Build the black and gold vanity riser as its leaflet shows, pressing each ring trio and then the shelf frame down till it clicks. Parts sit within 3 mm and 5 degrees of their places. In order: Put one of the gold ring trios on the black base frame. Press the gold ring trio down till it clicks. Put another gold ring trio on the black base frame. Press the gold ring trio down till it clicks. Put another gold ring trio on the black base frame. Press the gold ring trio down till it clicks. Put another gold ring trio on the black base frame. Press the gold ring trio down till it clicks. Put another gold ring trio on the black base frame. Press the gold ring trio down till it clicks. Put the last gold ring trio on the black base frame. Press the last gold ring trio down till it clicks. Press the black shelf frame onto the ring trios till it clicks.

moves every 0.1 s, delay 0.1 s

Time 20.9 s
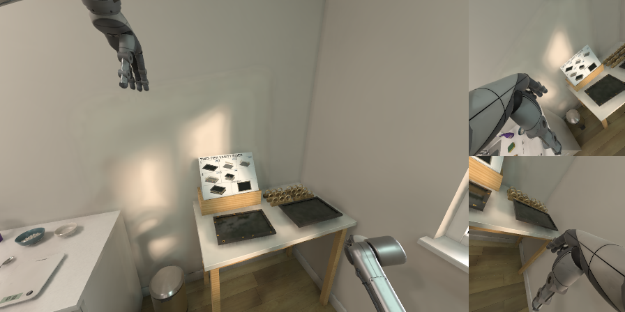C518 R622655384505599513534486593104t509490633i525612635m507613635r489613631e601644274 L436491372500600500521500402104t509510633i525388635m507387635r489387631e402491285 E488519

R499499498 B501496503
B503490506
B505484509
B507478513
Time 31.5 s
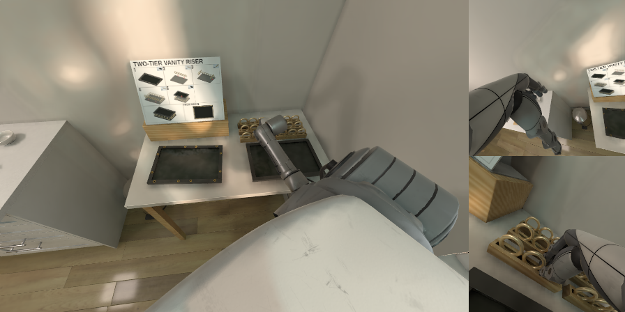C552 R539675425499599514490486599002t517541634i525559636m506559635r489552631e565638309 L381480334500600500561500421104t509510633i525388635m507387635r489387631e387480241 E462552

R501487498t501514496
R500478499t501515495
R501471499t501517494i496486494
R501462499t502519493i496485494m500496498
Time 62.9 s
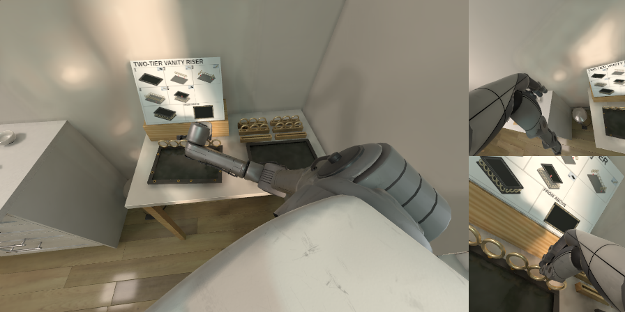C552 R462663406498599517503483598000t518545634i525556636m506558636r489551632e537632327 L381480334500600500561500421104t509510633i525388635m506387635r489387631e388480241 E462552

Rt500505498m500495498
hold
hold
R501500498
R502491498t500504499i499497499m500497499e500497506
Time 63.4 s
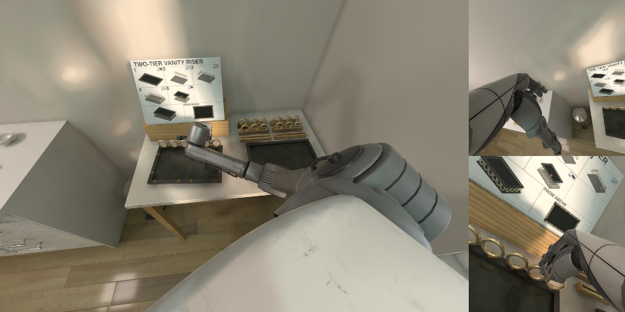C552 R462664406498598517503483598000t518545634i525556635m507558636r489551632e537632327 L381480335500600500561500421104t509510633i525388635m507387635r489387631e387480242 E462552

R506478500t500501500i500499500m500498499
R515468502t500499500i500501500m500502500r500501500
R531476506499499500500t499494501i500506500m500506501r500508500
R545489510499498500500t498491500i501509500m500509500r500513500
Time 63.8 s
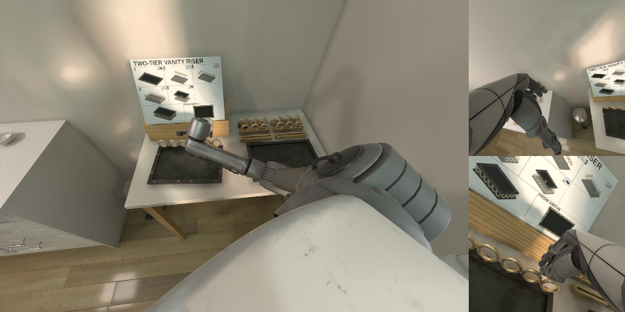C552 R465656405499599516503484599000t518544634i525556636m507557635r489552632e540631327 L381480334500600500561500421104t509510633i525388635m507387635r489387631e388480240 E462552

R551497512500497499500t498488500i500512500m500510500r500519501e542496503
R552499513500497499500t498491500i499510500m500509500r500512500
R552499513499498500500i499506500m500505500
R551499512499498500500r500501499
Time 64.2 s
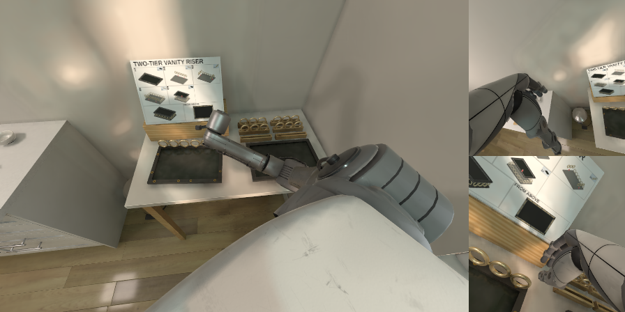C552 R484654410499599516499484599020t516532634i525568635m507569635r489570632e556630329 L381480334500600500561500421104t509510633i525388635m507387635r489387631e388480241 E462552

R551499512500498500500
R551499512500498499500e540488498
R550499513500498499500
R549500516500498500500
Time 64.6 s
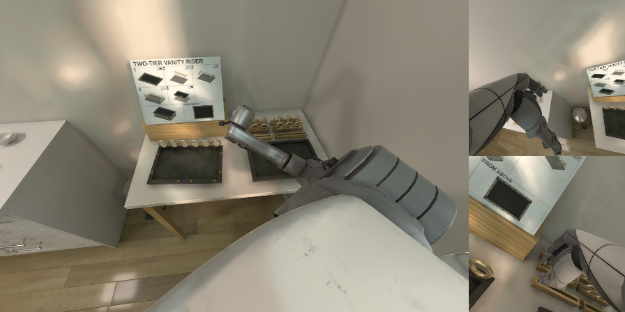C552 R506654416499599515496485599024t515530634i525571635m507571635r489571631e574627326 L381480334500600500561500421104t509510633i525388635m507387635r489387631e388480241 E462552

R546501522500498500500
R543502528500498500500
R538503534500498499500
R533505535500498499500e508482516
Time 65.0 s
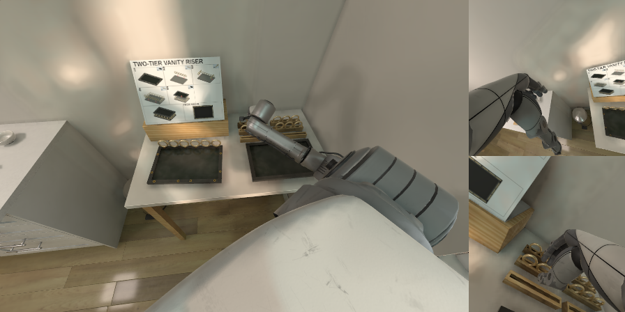C552 R525655426498599514493486599024t515530634i525571635m507571635r489571631e586621327 L381480334500600500561500421104t509510633i525388635m507387635r489387631e387480241 E462552

R526509530
R519515522501499500500
R511518512
R504516503
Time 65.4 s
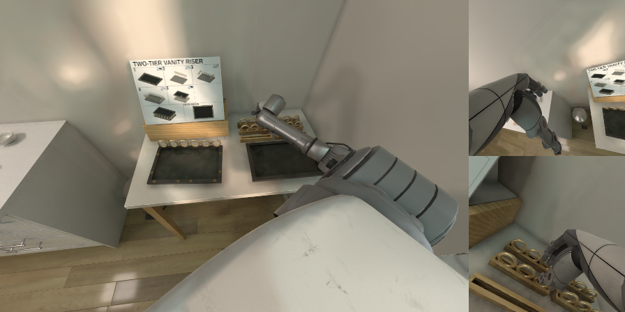C552 R537659439499599513490487599024t515530634i525571635m507571635r489571631e588615331 L381480334500600500561500421104t509510633i525388635m507387635r489387631e387480240 E462552

R500509499
hold
R499499498
hold
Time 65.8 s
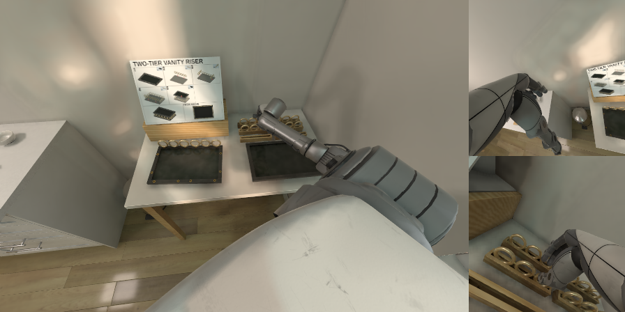C552 R538664440499599514490486598024t515530634i525571635m507571635r489571631e586616331 L381480334500600500561500421104t509510633i525388635m507387635r489387631e387480240 E462552

hold
hold
hold
R499498498
hold
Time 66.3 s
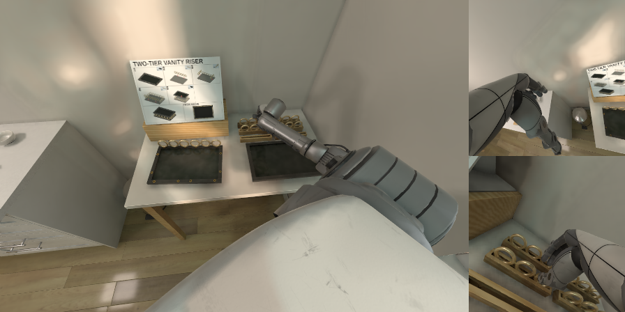C552 R538664440499599514490486598024t515530634i525571635m507571635r489571631e586617331 L381480334500600500561500421104t509510633i525388635m507387635r489387631e387480241 E462552

hold
hold
R500506499
R500514500
R500519499500499500500
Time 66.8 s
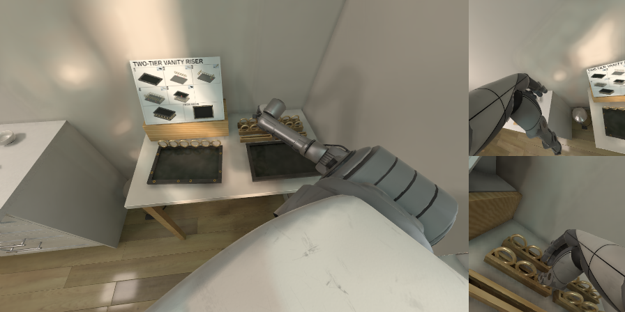C552 R538665440499599514490486598024t515530634i525571635m507571635r489571631e586617331 L381480334500600500561500421104t509510633i525388635m507387635r489387631e387480241 E462552

R500518498t500502500i500498500m500498500r500499500
R500515498i500499500m500499500r500497500
R500511498t501508498i500496499m500498499
R500505499t500502500i500498500m500498500
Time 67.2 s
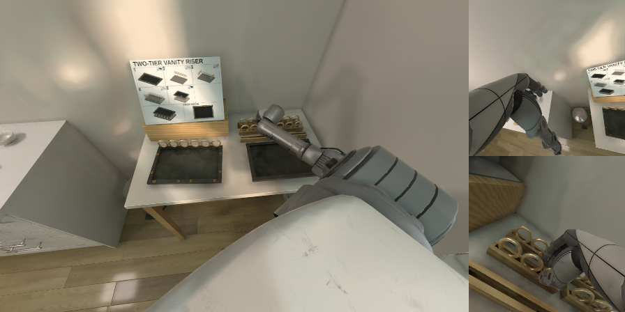C552 R538673440498599514489486598022t515532634i525570635m507569635r489570631e583619330 L381480334500600500561500421104t509510633i525388635m506387635r489387631e387480241 E462552

Rt500505499i500497500m500498500
Rt500509497i499495498m500497499
Rt500500501i500499500m500498500r500499500
Ri500498501m500496501r500495500
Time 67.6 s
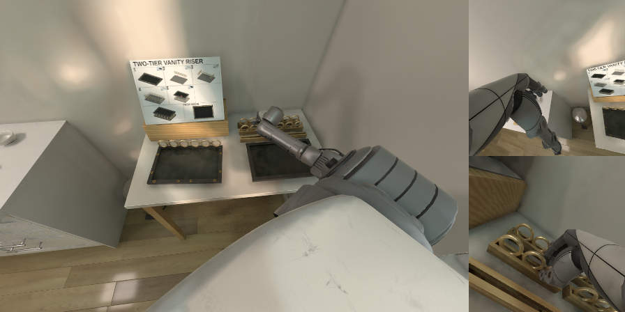C552 R538675440498599514489486598012t517539633i525565635m507567635r489568631e582620330 L381480334500600500561500421104t509510633i525388635m507387635r489387631e387480241 E462552

Rt499494502m500497501
Ri500496500m500495500r500495500
Ri500495500m500494500r500495500
Ri500495500m500495500r500495500
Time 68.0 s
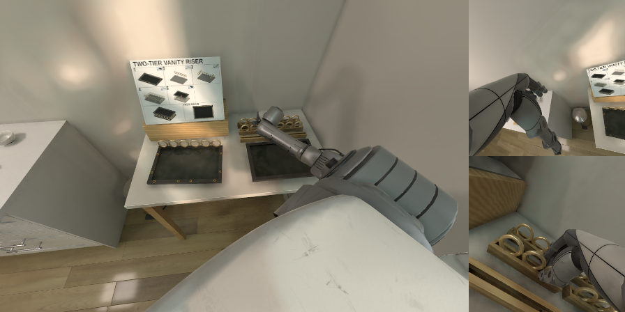C552 R538675440498599514489486598013t516534635i525563635m507563635r489563631e582620330 L381480334500600500561500421104t509510633i525388635m506387635r489387631e387480241 E462552

Ri500495500m500495500r500495500
Rt501504499m500499499r500496500
Rt501509498i500497499m500498499r500495500
Rt501515496i499494497m500497498
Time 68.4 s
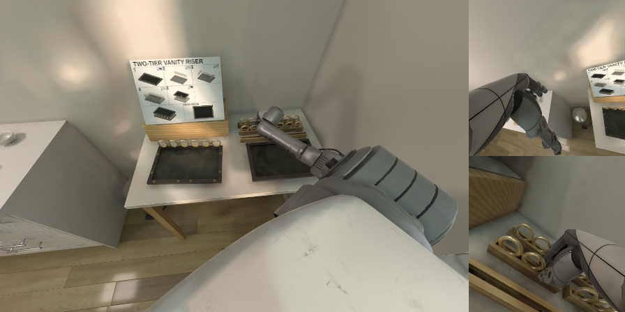C552 R538675440498599514489486598008t516533635i525558636m507557636r489557631e582620330 L381480334500600500561500421104t509510633i525388635m507387635r489387631e387480241 E462552

Rt502519494i498491496m499495498
Rt501517494m499495497
Rt501516494i498489495m500493497r500499500
Rt501515495m500493497
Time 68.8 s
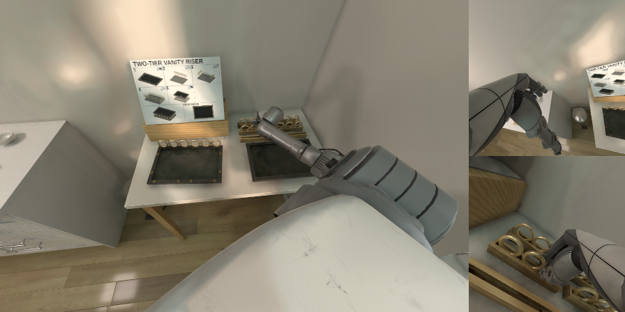C552 R538675440498599514489486598002t517540633i525558635m506557635r489553631e582620330 L381480334500600500561500421104t509510633i525388635m507387635r489387631e387480241 E462552

Rt501515495
Rt501515495
Rt501516494i497490496
R499497498t501516494
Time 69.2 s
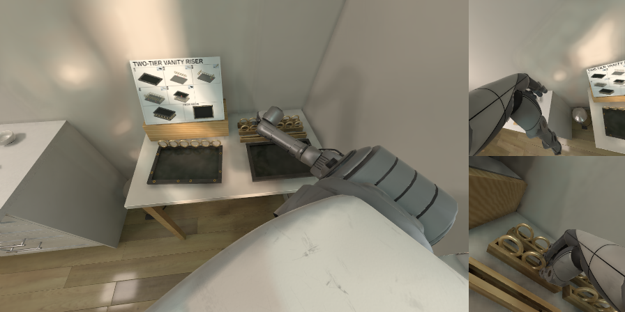C552 R538675440499599514489486598001t517539634i525557635m506556635r489552631e582620330 L381480334500600500561500421104t509510633i525388635m506387635r489387631e387480241 E462552

R499490498t501516494
R500482498t501516495
R501474498t500510497i499492497m500495498
R500467498t500510497
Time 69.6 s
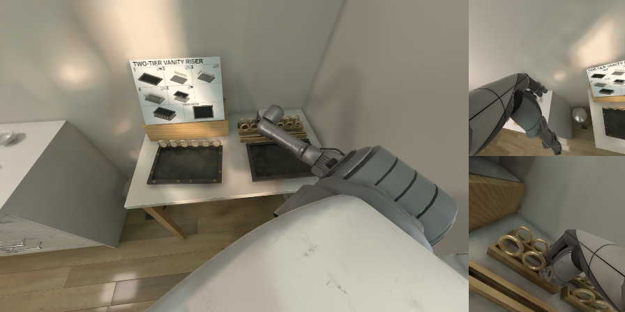C552 R538671440498599514489486598002t517540634i524558635m506556635r489552631e584619330 L381480334500600500561500421104t509510633i525388635m507387635r489387631e387480240 E462552

R500458495500498500500t500510497
R499454490500495500500t500511497e521480506
R498465478500490500500t500513496
R497482466499484500500t500515495i499492497m499494497
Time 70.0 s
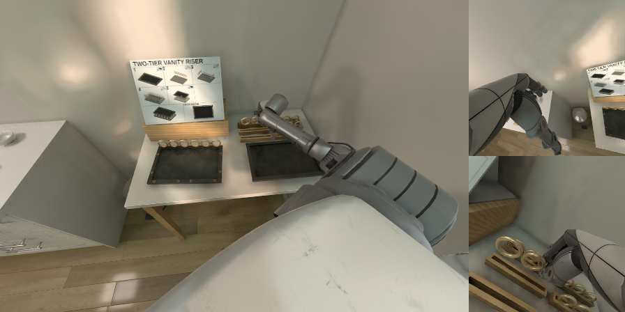C552 R538656438498599515486485598002t517539634i524557635m507557635r489552631e591613331 L381480334500600500561500421104t509510633i525388635m507387635r489387631e387480240 E462552

R494493461499481501500t500517494i499491496
R488497462500480501500t500516494m500493496
R476499465500480501500t500517494i498490496m500492496r500499500
R463500470499481501500t500516494
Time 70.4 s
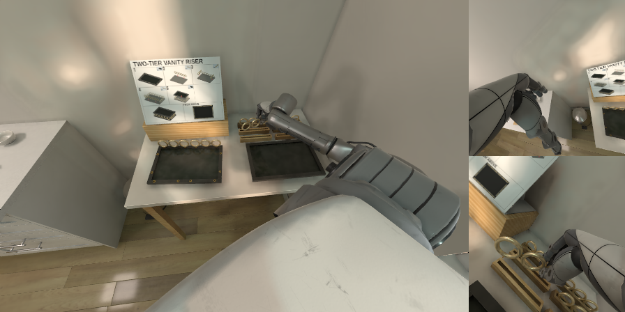C552 R534651425495599514463485592001t517540634i525557635m506556635r489552631e603608326 L381480334500600500561500421104t509510633i525388635m507387635r489387631e387480241 E462552

R453500476499483501500t500516494
R447499482500485501500t500516494
R445499484500486501500t500516494
R446498485500487500500t500516494
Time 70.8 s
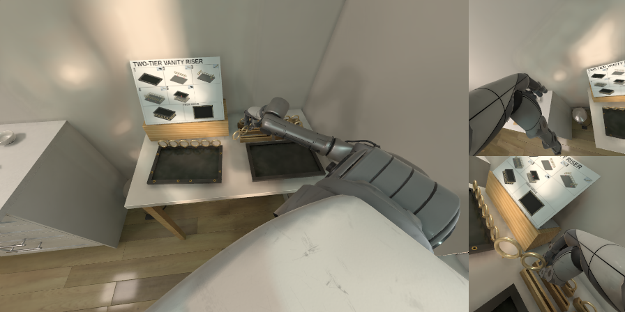C552 R516651414491599512442485580001t517540634i525557635m507556635r489552631e601607328 L381480334500600500561500421104t509510633i525388635m506387635r489387631e387480241 E462552

R446498485500487500500t500516494
R446498485500487501500t500516494
R446498485500487501500t499516494
R446499485500487501500t499516494
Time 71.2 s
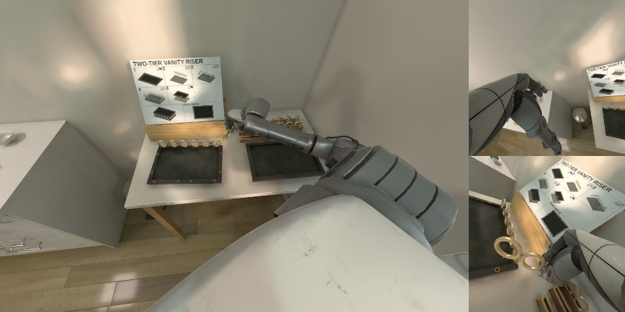C552 R494651409489599510428485567001t517540634i525557635m507556635r489552631e590610336 L381480334500600500561500421104t509510633i525388635m506387635r489387631e387480241 E462552

R446499485500488501500t499516494
R446498485500488501500t499516494
R446498486500487501500t499516494
R446498486500487501500t499516494
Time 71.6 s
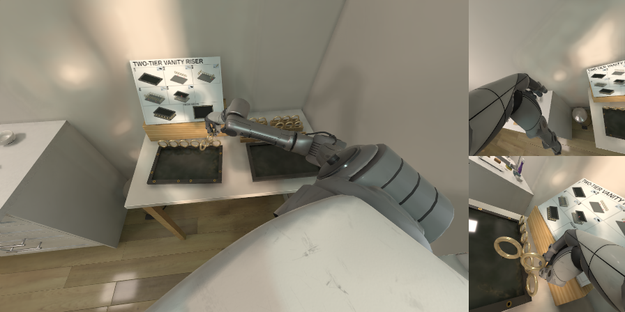C552 R471651403487599508417485553001t517539634i525557635m507556635r489552631e576612342 L381480334500600500561500421104t509510633i525388635m506387635r489387631e388480241 E462552

R446498485500488501500t499516494
R447498485500488501500t499516494
R446498485501487501500t499516494
R446497486501487501500t499516495
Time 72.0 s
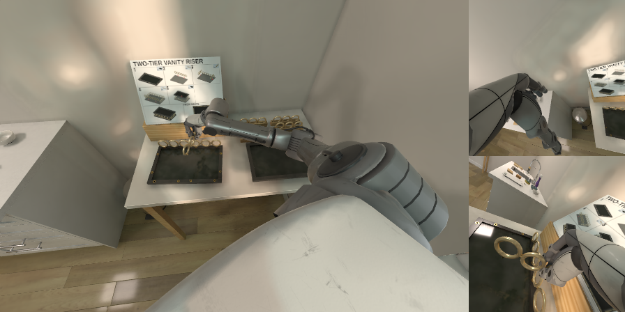C552 R451651398485599506409484539001t517539633i525557635m507556635r489552631e559611348 L381480334500600500561500421104t509510633i525388635m507387635r489387631e388480241 E462552

R446498486500488500500t499516495
R446498485500488500500t499516495i498491497
R447498485501487501500t499517494
R448498486501487501500t499517494
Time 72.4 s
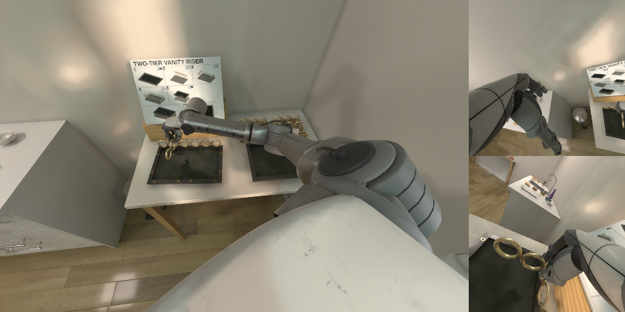C552 R428651392485599503404484522001t517539634i525557635m507556635r489551631e539608353 L381480334500600500561500421104t509510633i525388635m507387635r489387631e388480240 E462552

R450500487500488501500t499517494
R454504487500490501500t499517494
R467511490501493501500t499517494
R481518494501496500500t499517494
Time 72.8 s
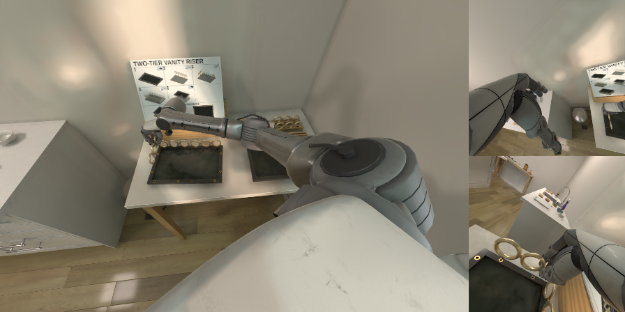C552 R404652386483599500401483502001t517539634i525557636m507556635r489551631e518602353 L381480334500600500561500421104t509510633i525388635m507387635r489387631e388480240 E462552

R493523497500498500500t499517494
R499525498t499517494
R501523499t499516494
R501518499t498514495i498492496
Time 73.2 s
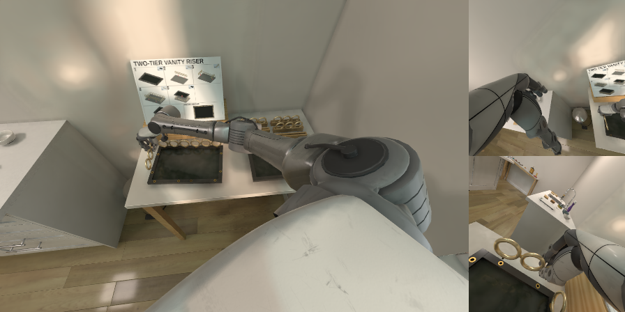C552 R399662385484599499401484498001t517539634i525557636m507556635r489551631e510602349 L381480334500600500561500421104t509510633i525388635m507387635r489387631e388480240 E462552

R501510499t498511497i498494498m499493497
Rt498511497
Rt498511497m500494497
Rt498512496i499493497
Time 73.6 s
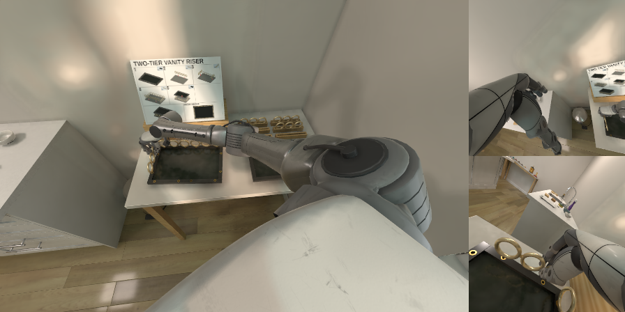C552 R399667385483599499401483498002t517539634i525557636m506556635r489551631e508604347 L381480334500600500561500421104t509510633i525388635m507387635r489387631e388480240 E462552

Rt498512496
Rt498512496i499494498
R502499499t498512496
R503499499t498512496
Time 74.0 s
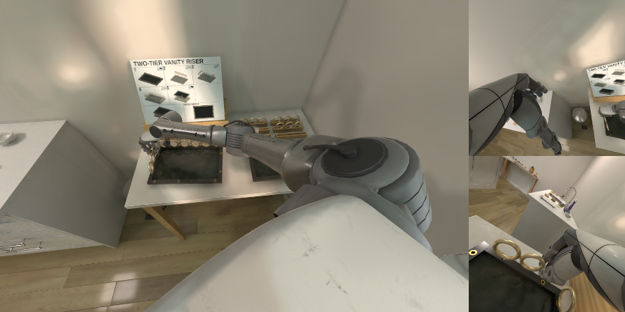C552 R399667385483599500401483498002t517539634i525557635m507556635r489551631e508604347 L381480334500600500561500421104t509510633i525388635m507387635r489387631e388480240 E462552

Rt498512496
Rt498512496
R501498498t498512496
Rt498512496
R501499498500504500500t498512496
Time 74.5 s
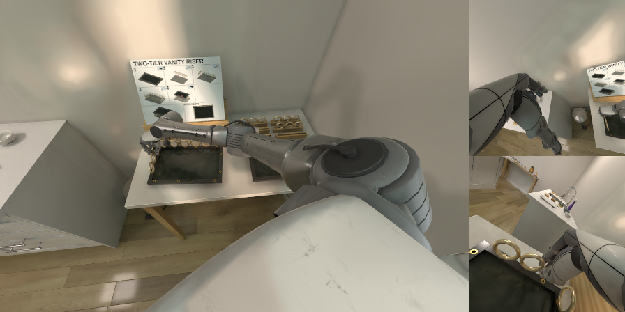C552 R399667385483599500401483498002t517539634i525557636m507556635r489551631e509604347 L381480334500600500561500421104t509510633i525388635m507387635r489387631e388480240 E462552

R500499499499511499500t498512496
R500499498498512499500t498513495i498494497
R500498498499507500500t498513495
Rt498512496
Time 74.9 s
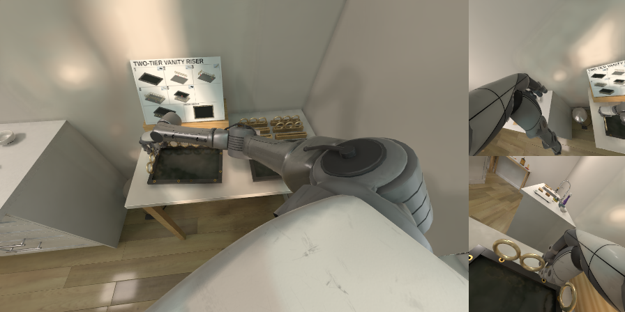C552 R399667385485599500402485509002t517539634i525557636m507556635r489551631e510606346 L381480334500600500561500421104t509510633i525388635m507387635r489387631e388480240 E462552

Rt498512497
Rt498512496
R501499499501500500500t498512496i499495498
R501500498503500501500t498512496
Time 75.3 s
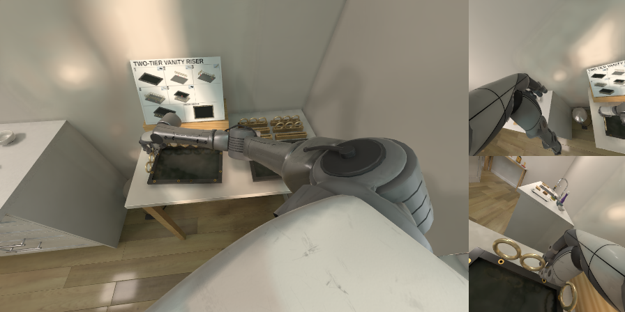C552 R399667385484599500402484511002t517538634i524557635m507556635r489551631e510607346 L381480334500600500561500421104t509510633i525388635m507387635r489387631e388480240 E462552

R501501498503499501500t498512496
Rt498512496
R501499499t498512496
R501500499t497512496
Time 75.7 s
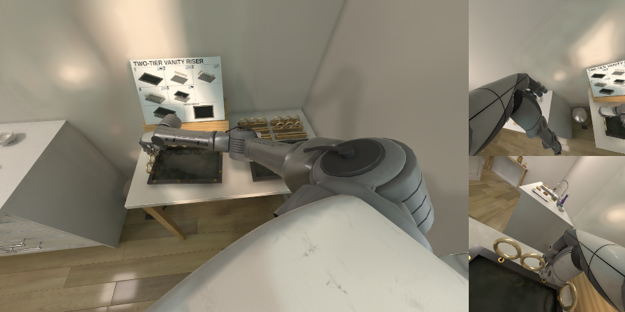C552 R399668385483599503402483510002t517539634i525557635m507556635r489551631e510608345 L381480334500600500561500421104t509510633i525388635m506387635r489387631e388480240 E462552

R501500499t497512496m499493496
R501501499t497512496
R501502498t497512496
R501502498t497512496
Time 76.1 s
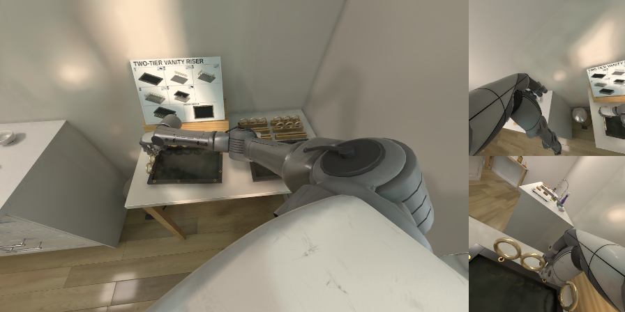C552 R399669385483599503402483510002t517539634i525557635m506556635r489551631e510608345 L381480334500600500561500421104t509510633i525388635m506387635r489387631e388480240 E462552

R501501499t497512496
Rt497512496
Rt497512496
Rt497512496
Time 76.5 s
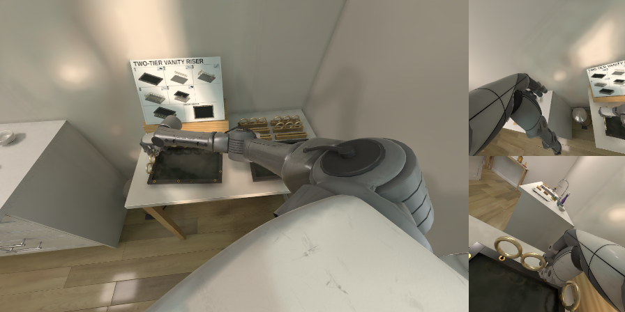C552 R399670385483599503402483510002t517539634i525557635m506556635r489551631e510608345 L381480334500600500561500421104t509510633i525388635m507387635r489387631e388480240 E462552

Rt497512496
R502497498t497512496
R502494498t497512496
R501493499t497512496
R501495499t497512496
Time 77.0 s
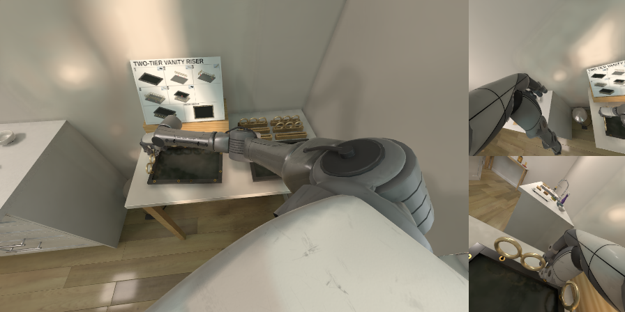C552 R399669385483599503402483510002t517539634i525557635m506556635r489551631e510608345 L381480334500600500561500421104t509510633i525388635m507387635r489387631e388480240 E462552

Rt497512496
Rt496512496
Rt496512496
Rt496512496
R500498498499499499500t496512496
R500498498499499498500t496512496
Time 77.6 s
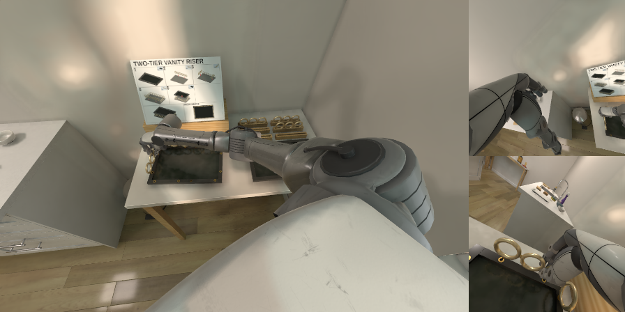C552 R399668385483599503402483510002t517539634i525557635m506556635r489551631e511608345 L381480334500600500561500421104t509510633i525388635m506387635r489387631e388480240 E462552

Rt496512496i499495499
R501500499t496512496
Rt496512496i499495498
R501500499t496512496
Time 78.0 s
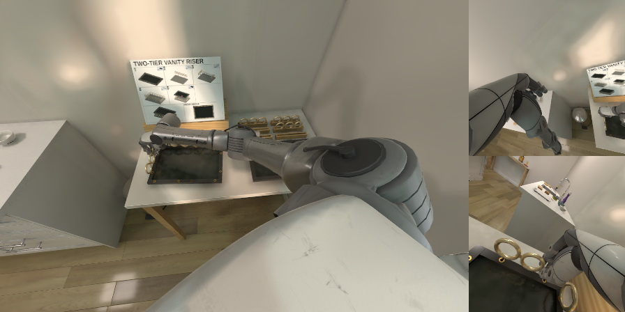C552 R399668385485599502402485509002t517539634i525557636m506556635r489551631e509607346 L381480334500600500561500421104t509510633i525388635m507387635r489387631e388480240 E462552

R501501498t496512496
R501502498t496512496
R502502499t496512496
R502502499t496512496
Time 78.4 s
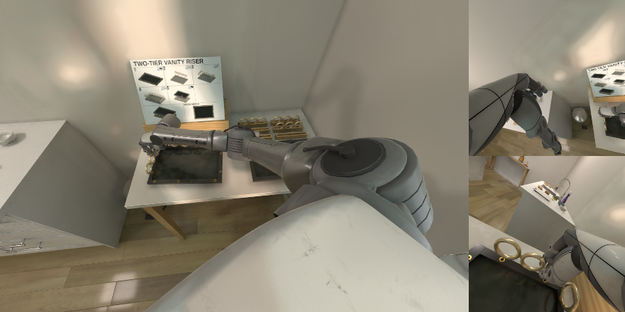C552 R398669385485599502402485509002t517539634i525557635m506556635r489551631e509607345 L381480334500600500561500421104t509510633i525388635m507387635r489387631e388480240 E462552

Rt495512496
Rt495512496
R501498499t495512496
Rt495512496
R501499499t496518493i499492497m499492496
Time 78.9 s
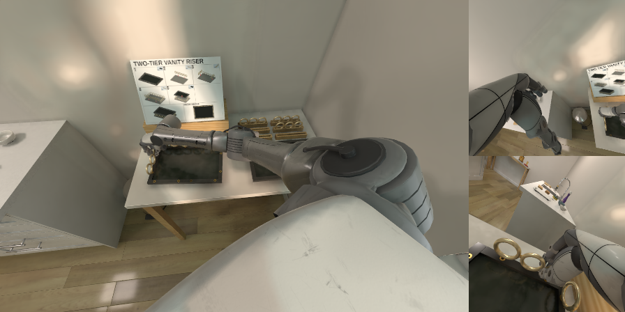C552 R399670385485599502402485509002t517539634i525557635m506556635r489551631e509607345 L381480334500600500561500421104t509510633i525388635m506387635r489387631e388480240 E462552

R501501499t497522491i498490496m499491495
R501502499t498511496i499495498m500495497
Rt500499500i499500500m501500500
Rt500498500i500501500m501501500r500501500
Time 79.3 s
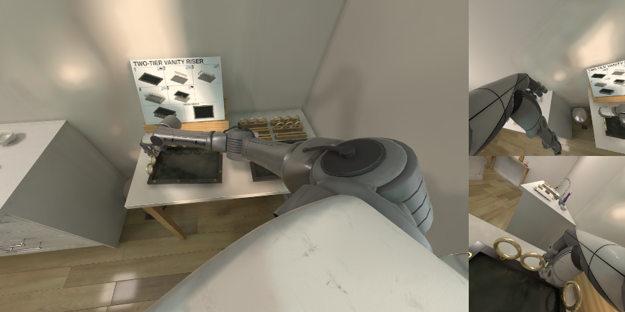C552 R399671385485599502402485509001t517539634i525557635m506556635r489552631e508607345 L381480334500600500561500421104t509510633i525388635m507387635r489387631e388480240 E462552

Rt500499500m500501500
Rt500499500i500501500m500501500r500502500
Rt500499500i500502500m500501500r500502500
Rt499495500i500505500m500506500r500505500
Rt499494500i500508500m500510500r500509500
